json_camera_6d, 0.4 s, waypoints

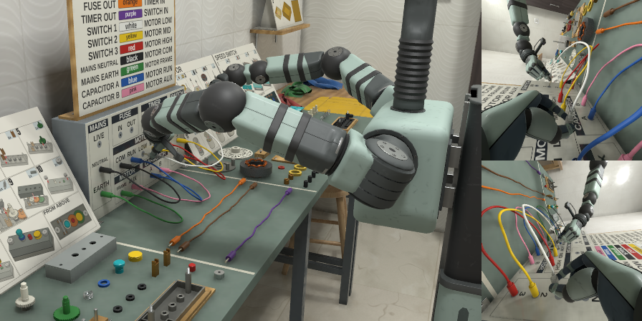R -144 -103 1623, -61 75 26, -34 4 -94, 1, tips 12 30 105, 13 50 106, 6 37 56, -8 35 49. L -218 -17 1461, -44 64 63, -37 51 -78, 3, tips 12 -28 104, 13 -49 105, 5 -38 56, -8 -35 49. Base. Camera 566, 3 -95 -32
{"right": {"position": [-0.144, -0.103, 1.623], "rotation": [0.717, 0.658, -0.229, -0.340, 0.044, -0.939], "gripper": 0.001, "thumb": [0.012, 0.030, 0.105], "index": [0.013, 0.050, 0.106], "middle": [0.006, 0.037, 0.056], "ring": [-0.008, 0.035, 0.049]}, "left": {"position": [-0.218, -0.017, 1.461], "rotation": [0.820, 0.572, -0.008, -0.365, 0.513, -0.776], "gripper": 0.003, "thumb": [0.012, -0.028, 0.104], "index": [0.013, -0.049, 0.105], "middle": [0.005, -0.038, 0.056], "ring": [-0.008, -0.035, 0.049]}, "base": [0.000, 0.000, 0.000]}

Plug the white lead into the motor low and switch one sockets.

{"right": {"position": [-0.149, -0.104, 1.624], "rotation": [0.714, 0.663, -0.226, -0.342, 0.048, -0.938], "gripper": 0.000, "thumb": [0.013, 0.036, 0.103], "index": [0.014, 0.043, 0.104], "middle": [0.006, 0.037, 0.054], "ring": [-0.008, 0.035, 0.049]}, "left": {"position": [-0.223, -0.018, 1.464], "rotation": [0.820, 0.572, -0.007, -0.365, 0.514, -0.776], "gripper": 0.000, "thumb": [0.013, -0.032, 0.103], "index": [0.014, -0.045, 0.103], "middle": [0.005, -0.038, 0.056], "ring": [-0.008, -0.036, 0.048]}, "base": [0.000, 0.000, 0.000]}
